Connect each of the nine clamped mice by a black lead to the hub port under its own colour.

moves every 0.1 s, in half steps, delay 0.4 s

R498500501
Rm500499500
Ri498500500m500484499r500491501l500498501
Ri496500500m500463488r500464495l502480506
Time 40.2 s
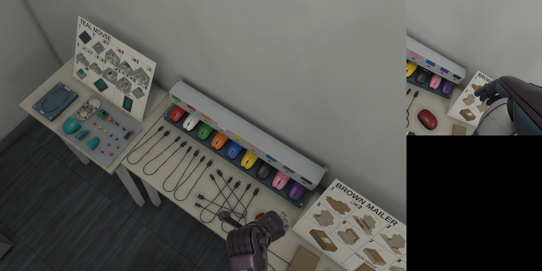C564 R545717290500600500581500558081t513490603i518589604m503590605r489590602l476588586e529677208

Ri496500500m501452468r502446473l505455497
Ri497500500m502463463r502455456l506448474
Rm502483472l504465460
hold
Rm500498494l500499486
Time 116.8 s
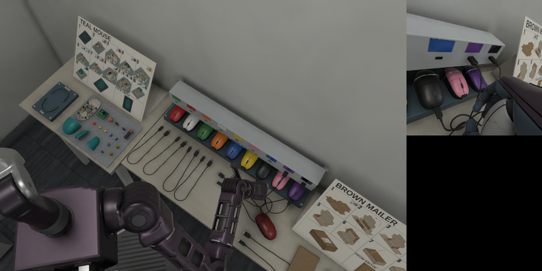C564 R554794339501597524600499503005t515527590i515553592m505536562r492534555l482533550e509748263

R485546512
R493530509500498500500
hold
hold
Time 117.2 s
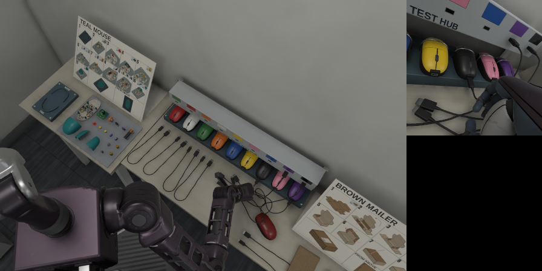C564 R544810341495598517596500529005t515527590i515553592m505536562r492534555l482532550e508749263

hold
hold
hold
R498512507t500501499i500498499
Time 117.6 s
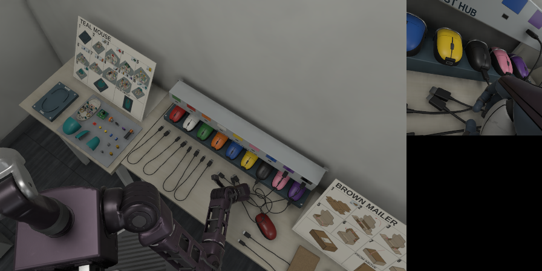C564 R542817342494599516595500532005t515527590i515553592m505536562r492534555l482532550e506751265

R498526511t500504498i501496498m500500498r500500498l500501498
R496534512t500501500i500499500m500500499r500499500l500501500
R496530508t500503499i500497499m500500498r500500499l500500499
R497518503t500498501i500501501m500500501r500500501l500500501
Ri500501501
Rt500498501
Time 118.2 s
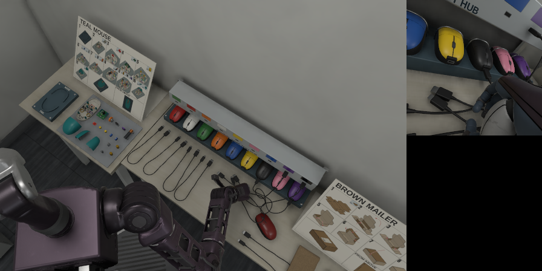C564 R542819343494598516595500532004t515528590i515551591m505536562r492534555l482533549e506753267

hold
hold
hold
Rt500505500i500495500
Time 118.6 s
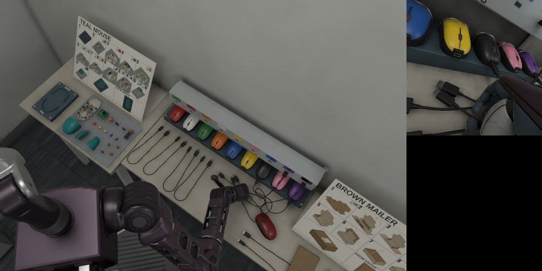C564 R542823344494598516595500532003t515528590i515551591m505536562r492534555l482533549e504754269

hold
Rt500505500i501495500
Rt500503500i501495499
Rt500503500i501495499
Rt500503500i501495499
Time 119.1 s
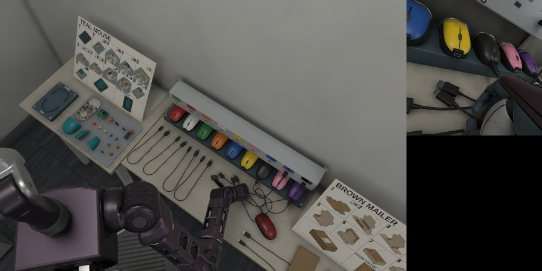C564 R542823344494598516595500532001t515529590i515549592m505536562r492534555l482533550e504754269

Rt500504500
Ri501495498
Rt500502498i500497498
Rt500504497i500494496m500500499r500500499l501500499
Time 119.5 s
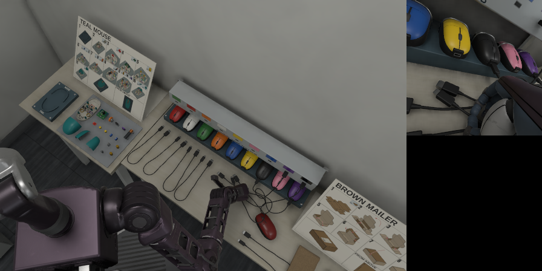C564 R542823344494598516595500532000t515533591i516545592m505536562r492534555l482533550e504754269

Rt500505497m500500497r500500497l501500498
hold
Rm500500497l500500498
Rm500500497r500500498l500500498
Rr500500498
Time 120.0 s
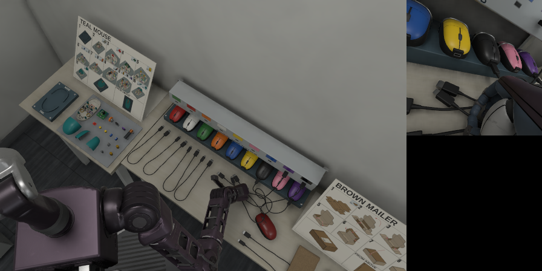C564 R542823344494598516595500532000t515533591i516544592m505536562r492534555l482533549e504754269

Rm500500497r500500498l500500498
R498494501r500500498
R498486501m500500498l500501498
R498478501m500501498r500501498
R498476501
R498474501
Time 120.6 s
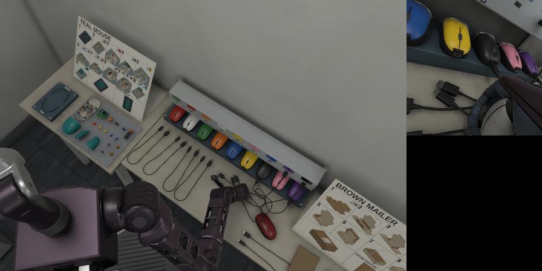C564 R542823344494598516595500532000t515533591i516544592m506537557r492534551l482533546e504754269

R498476501r500501499
R499482503
hold
hold
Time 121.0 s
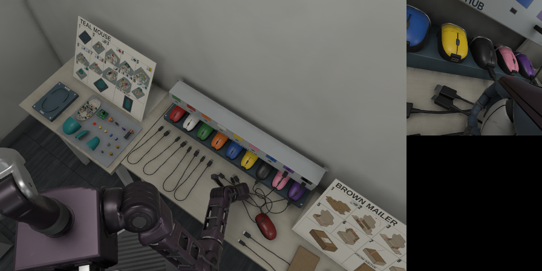C564 R542820344495599516595500532000t515533591i516544592m506537554r492534549l482534544e505753268

R498500501
hold
R494496494
R485486482500498500500
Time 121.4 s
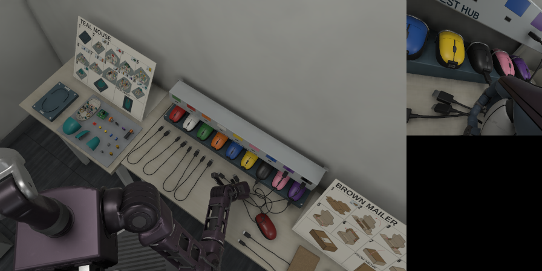C564 R542817344494598516595500532000t515533591i516544592m506538554r492535548l482534544e506752267

R475486464500492500500e501476460
R467494448500480500500
R465508442500472500500
R468514445500470500500
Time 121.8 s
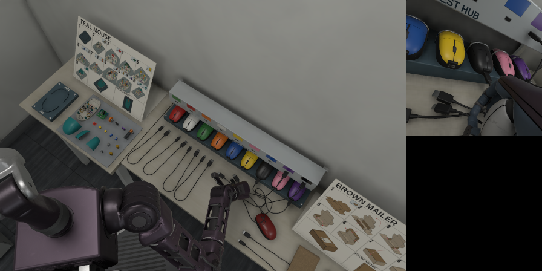C564 R542817344494598516595500532000t515533591i516544592m506538554r492535548l482534544e506752266

R475520460500478500500
R484526474500488500500
R492530484
R496532489
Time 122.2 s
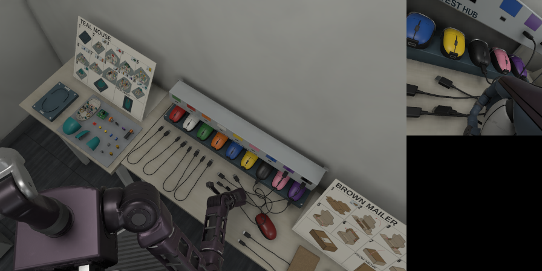C564 R537815336493599516591500542000t515533591i516544592m506538554r492535548l482534544e506747257

R497526492
R497516497
R498504501
hold
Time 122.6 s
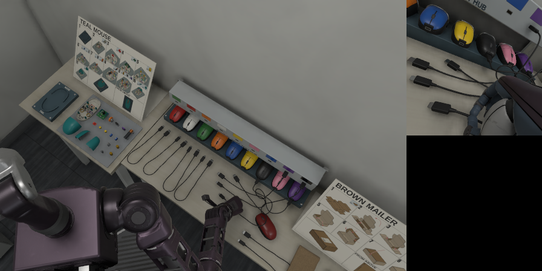C564 R534820329491598515586500551000t515533591i516544592m506538554r492535548l482534544e504745253

hold
hold
hold
Rt501503498i501497498m500500502r500500501l500500501
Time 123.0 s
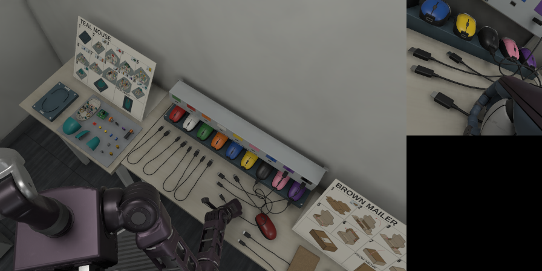C564 R534823328491598515586500551000t515533591i516544592m506538554r492535548l482534544e502746253

Rt500497499i500504499m500499504r500500503l500500503
Rt500494499i499508499m500499507r500499507l501498504
Rt500493500i499508500m500500505l500499505
Ri499506500m500500505
Rt500498500i500502500
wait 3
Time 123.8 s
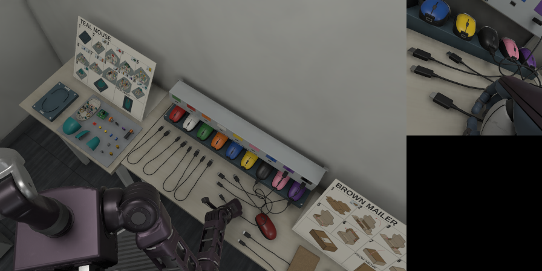C564 R534823328491598515586500551002t515528590i515551592m506537560r492534554l482533548e502746253

R497500503
R493500509500496500500
R488500515500494500500
R486500520500492500500
R485500522500494500500
R483500523500494500500
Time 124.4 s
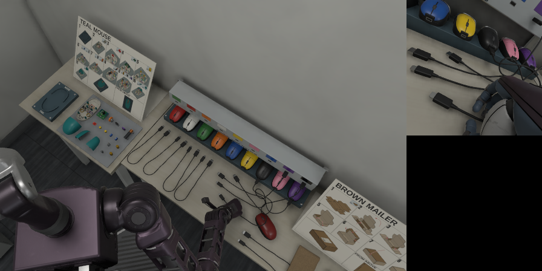C564 R534823328491598515586500551005t515527590i515553592m506537563r492534555l482533550e502746253

R484500520500494500500
R490500514
hold
hold
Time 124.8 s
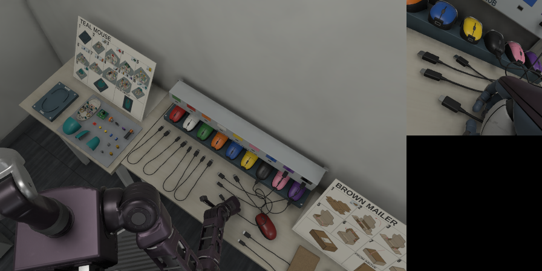C564 R532824331491598515584500554005t515527590i515553592m506537563r492534555l482533550e503747255

hold
R497500503500496500500t500505500i500495500
R497502503500494500500
Ri500495500
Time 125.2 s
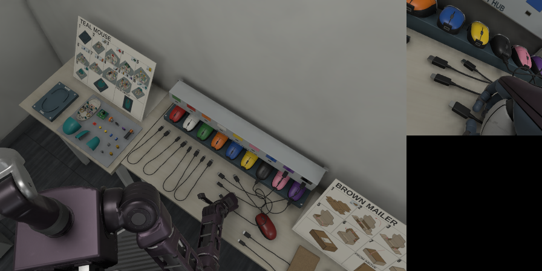C564 R530824334490598514583500557005t515527590i515553592m506537563r492534555l482533550e503748256

Rt500503500i501495500
Ri501495500
Rt500497500
R498502501509500507500i500496499
R498502501520500516500i500496499
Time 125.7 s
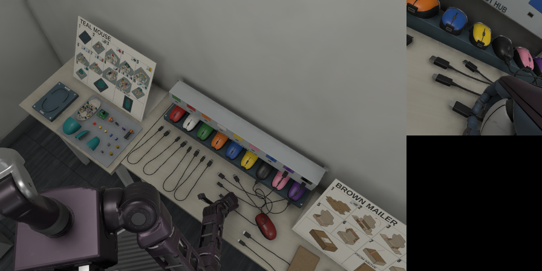C564 R530824334490598514581500559000t515531590i515548591m506537563r492534555l482533550e504747256

R498500501529500522500
R498500501528500520500i501496499
R498500501520500514500t500503500i500498499m500500499
Rt500506499i501497498m500500497r500500498l501500498
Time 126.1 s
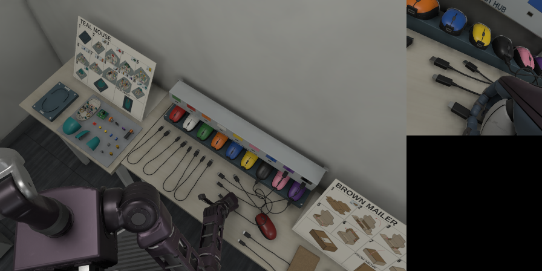C564 R530824334487598518581500559000t515530590i516543591m506537563r492534555l482533550e505747256

R498500501503500501500
Rt500504499m500500497r500500498
Ri500497498m500500497r500500498l500500498
R499494503r500500498l500500498
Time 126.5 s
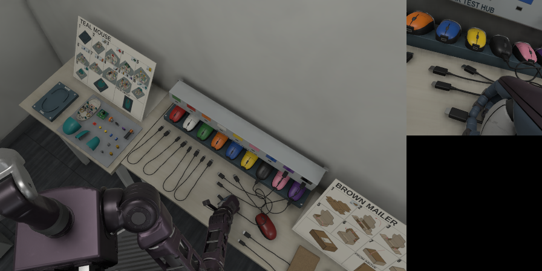C564 R529824335476592532581500559000t515529590i516541591m506537562r492534555l482533550e506745254

R501480502m500500498r500500498
R504466499500504500500l500501499
R510456492500508500500r499501499
R520456485501524502500
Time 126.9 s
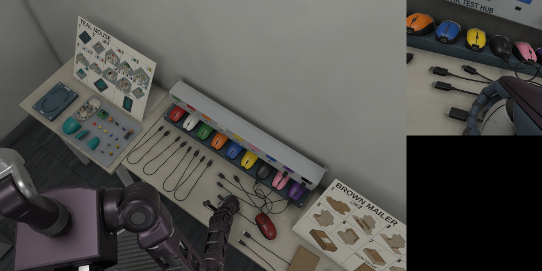C564 R529824335476591533581500559000t515531590i517542591m506537558r492534552l482533547e506744254

R534460477502544506500e470500475
R547464471503562508500
R555466468501570508500
R557468469500572506500
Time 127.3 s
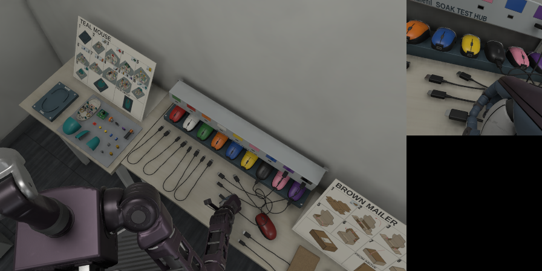C564 R531817334477591533583500556000t515531590i516542592m506537557r492535551l482534546e507742252

R560474471500572506500
R565478473501574504500t500504499e463544534
R570484477501574502500i501496498m500500499r500500499l500500499e480544547
R572488483500574500500t500505498i501496497m500500498e510532552
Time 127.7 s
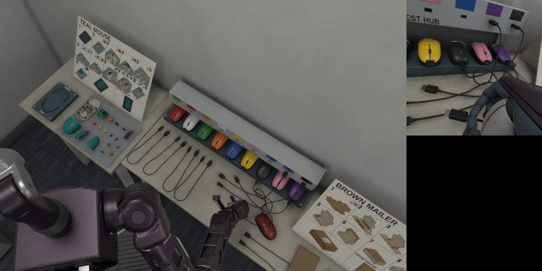C564 R540811328487590541598505521000t515531590i516542592m506537557r491535551l482534546e499744248

R571492490498570501500i501495497r500501498e529526560
R565494503499558498500l500500499e535522564
R557496518499540498500m500501499
R550500533499522498500
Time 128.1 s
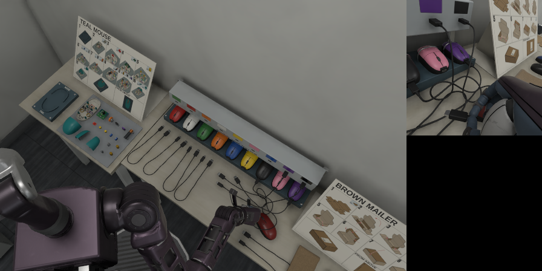C564 R554807323505590544596508473000t515531590i517542592m506537556r491535550l482534545e492751253

R543502544497512499500t500503499i500497498
R535510545497508499500m500500501r500499501l501500501
R523518543m500499502
R511526532500502500500r500499502
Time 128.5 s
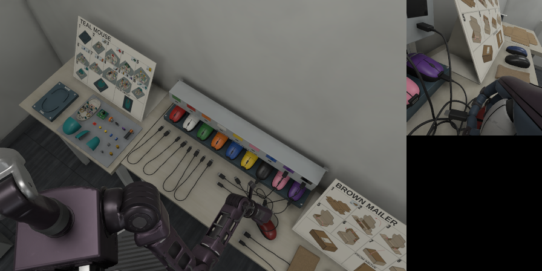C564 R566806324520590540582508443000t515531590i517542592m506537555r491536549l481534544e497756264

R502530523
R496532514m500500501
R493530511l500499501
R494522508
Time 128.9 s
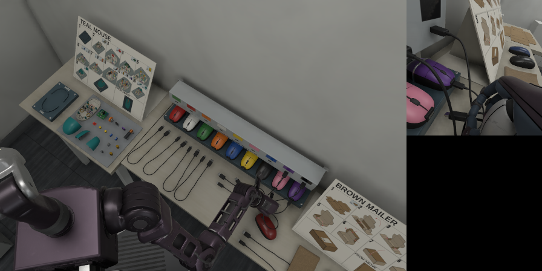C564 R573809332522590538579507439000t515531590i517542592m506537556r491535550l482534545e502758275

R495512504
hold
hold
hold
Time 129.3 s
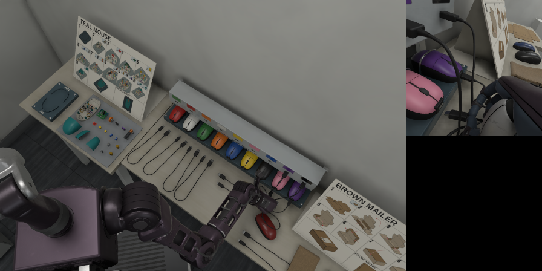C564 R573814334522590538579507439000t515531590i517542592m506537557r491535551l482534546e502759280

R498498501501504496500
R497498499503508490500
R495498498505514483500e483510506
R495498498505518479500
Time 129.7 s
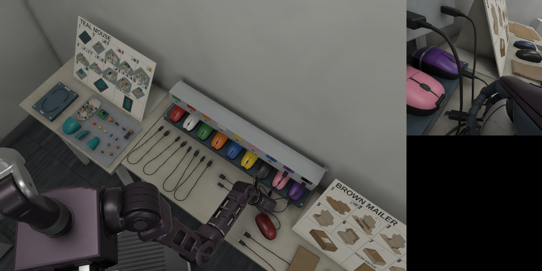C564 R572815335522590538579507439000t515531591i517542592m506537557r491535551l482533546e501760281

R495498498505518477500
R497498499503516480500
R501500502504510486500
R505500507502506493500
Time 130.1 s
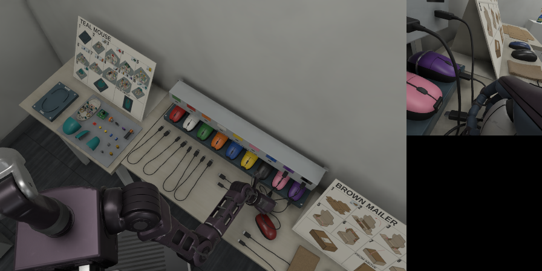C564 R572815334530587538575503434000t515531591i517542592m506537557r491535551l482533546e499761281

hold
hold
R498498501
hold
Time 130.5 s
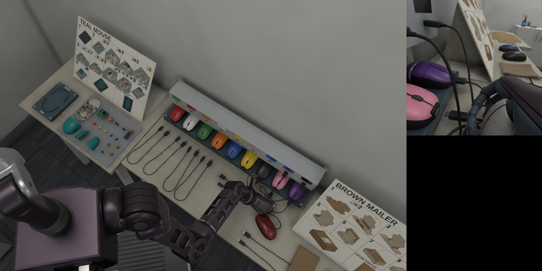C564 R573815334543582537569497428000t515531591i517542592m506537557r491535551l482533546e495763284

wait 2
R502498499500490489500
R506498500500480481500
R508500497502472482500
R508500499503472490500
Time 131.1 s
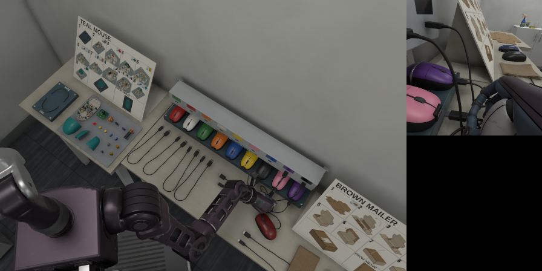C564 R573815334544582537568496427000t515531591i517542592m506537557r491535551l482533546e496763285

R506500500503480497500
R506500504
R502500506
R500498506
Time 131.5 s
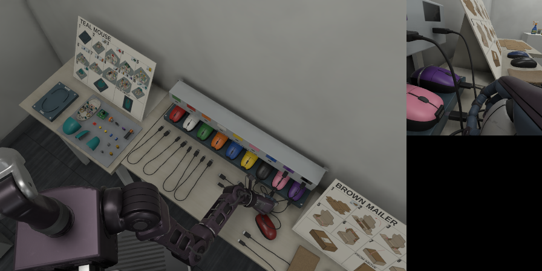C564 R575815334546578543576490436000t515531591i517542592m506537557r491535551l482533546e496762282

R499498504
R501500504
R501502504
R499502504
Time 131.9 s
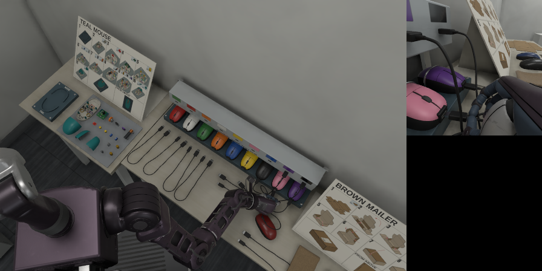C564 R576815335543577547580490441000t515531591i517542592m506537557r491535551l482533546e497761279

R498502505500504500500
R496502506498510501500
R494500506496516501500
R492496507496520501500i500496498l501501499
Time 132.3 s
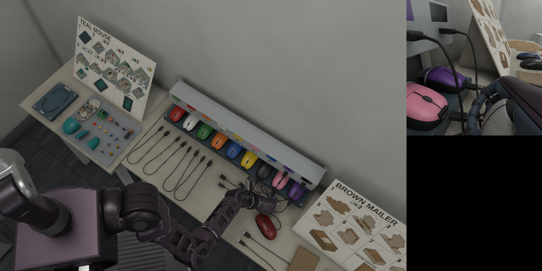C564 R576815335543577547580490441000t515531591i517542592m506537557r491535551l482533546e497761280

R493496509496522501500t501504498m500500499r500501499e499506532
R493496509497522503500i500495497m500500498r500501498
R496496508496516501500l500500499
R498498505498508501500t501504498l500500499
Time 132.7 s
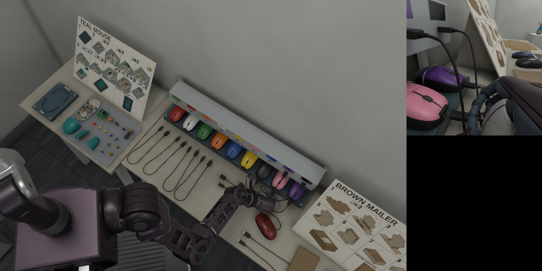C564 R576815336546578543576490436000t514531590i517542591m506537557r491535551l482533546e496762282

Rr500500499
Rm500501499
hold
R499500503505498496500
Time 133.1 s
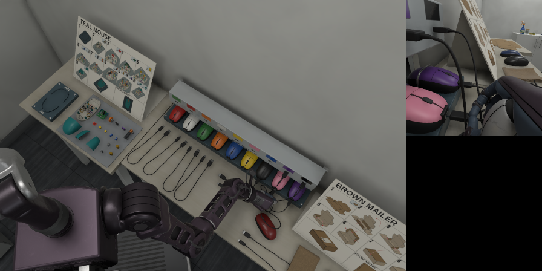C564 R575815336550579536568490427000t514532590i517541591m506537555r492535549l482534545e496763288

R501500504512496492500
R502500506519498487500
R503500508522500484500
R502500512524504483500
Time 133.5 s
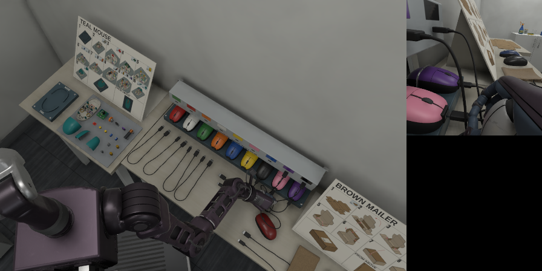C564 R575815337550579536568490427000t514532590i517541591m506538554r492535549l482534544e496763288

R505500515521504486500
R506500517516506490500
R509500518511506494500
R509500518507504495500
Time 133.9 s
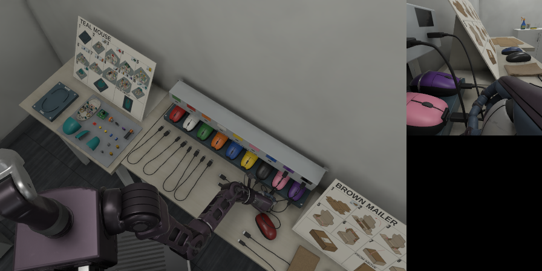C564 R575815337556570545568493427000t514532590i517541590m506538554r492535549l482534544e494764287

R509498520
hold
hold
hold
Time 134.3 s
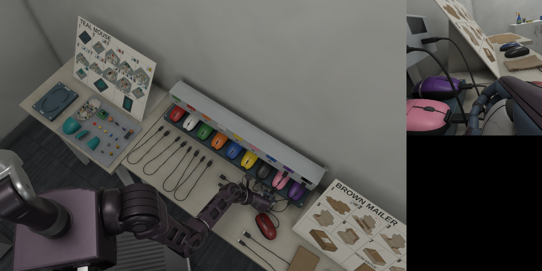C564 R575815338561562549565496424000t513532589i517540590m506538554r492535549l482534544e492765288

R502500506t503503500
R498498501t503500501i500501500m500499502r500500501l500500501
Rt502493502i498510502m500499505r500498503l501498502
R497498499t502489502i498516502m500499506r500499506l500499505
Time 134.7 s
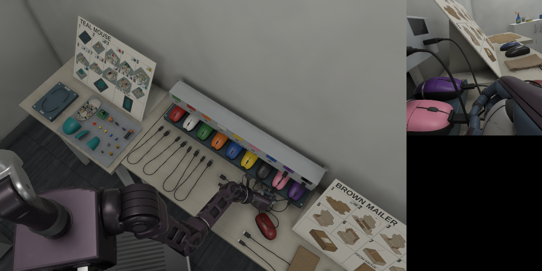C564 R576814339562561549564496424000t512533588i517540590m506538554r492535549l482534544e492765289

R495492498t502488502i498515501m499499506r500499505
R492484494t502488502i498511500m499500504l500500503
R486470490499500503500t502491501i499504500r500500502
R480458486495496504500
